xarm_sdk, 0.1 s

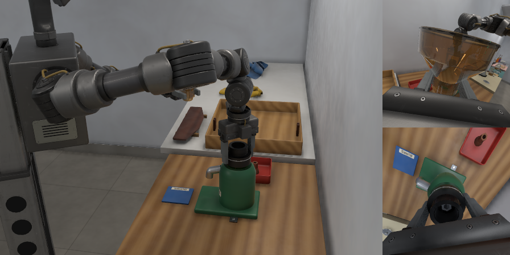R 557 -303 957, 1 1 -100, 99 17 1, 77. L 505 23 1049, 34 -94 0, -94 -34 0, 50. Base. Camera 134 -1313 1553, 24 88 -42, 96 -28 -2
right.set_servo_cartesian([557.3, -302.6, 957.4, 179.6, -0.4, 99.7])
right.set_gripper_position(597)
left.set_servo_cartesian([505.4, 23.2, 1049.3, 137.1, -89.9, -27.1])
left.set_gripper_position(389)
base.move(0.0, 0.0, 0.0)

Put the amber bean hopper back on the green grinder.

right.set_servo_cartesian([556.9, -303.3, 957.2, 180.3, -0.4, 69.2])
right.set_gripper_position(509)
left.set_servo_cartesian([505.2, 22.6, 1049.9, 189.5, -89.9, -79.5])
left.set_gripper_position(309)
base.move(-0.1, 0.0, 0.0)
